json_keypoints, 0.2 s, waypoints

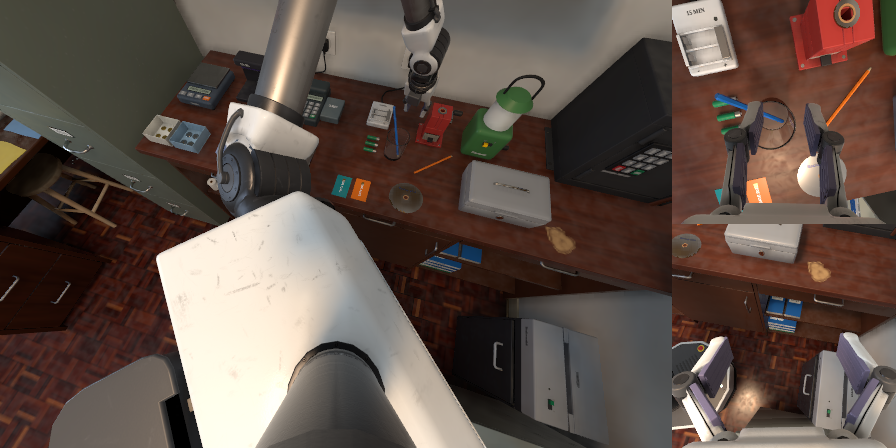R 506 -328 322, 46 62 -63, 83 -55 7, 96. L 575 449 186, 33 16 -93, 51 -86 4, 40. Camera 80 49 707, 17 32 -93, 88 -47 0
{"right": {"points": [450.5, -402.7, 397.2, 457.7, -296.3, 317.4, 554.4, -359.7, 325.7]}, "left": {"points": [535.9, 429.7, 298.2, 590.8, 423.0, 187.5, 559.9, 474.4, 185.4]}}

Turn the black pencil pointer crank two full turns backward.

{"right": {"points": [452.2, -403.0, 396.5, 459.4, -296.5, 316.7, 556.1, -359.8, 325.1]}, "left": {"points": [567.8, 418.2, 302.6, 617.6, 413.0, 189.5, 597.6, 469.4, 194.0]}}
